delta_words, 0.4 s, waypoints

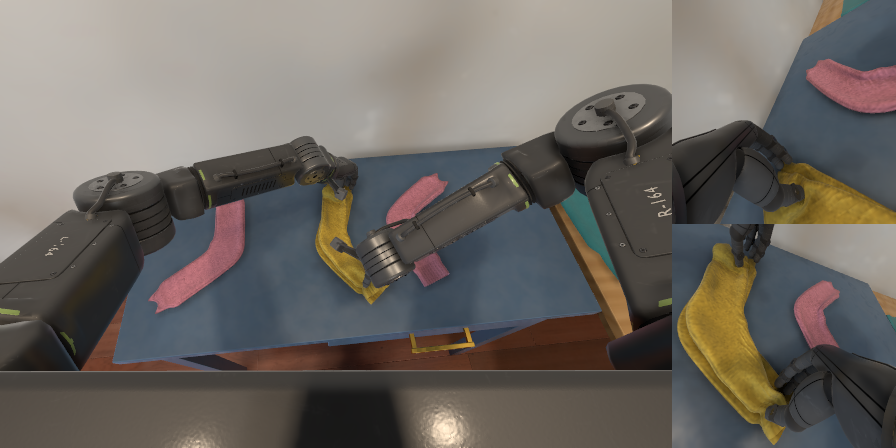R 72 621 226, -25 94 -23, 56 33 76, 23, tips 13 22 105, 19 57 107, 3 58 106, -12 57 103, -25 60 93. L 22 621 450, 3 100 -3, -63 0 -77, 28, tips 13 -19 105, 17 -58 107, 3 -61 106, -12 -61 103, -25 -63 93. Base. Head 0 60. Camera 777, 0 87 50, 100 0 0

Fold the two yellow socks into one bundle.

R right 22 up 23 away 3 tipaway 4 ccw 19 tipright 3 open 12t500493499i499505499m501505500r501506499l502505499 L left 8 up 22 away 13 tipnear 3 ccw 16 tipleft 5 open 14t499507499i501492498m500494499r501494499l502495499 B500500500
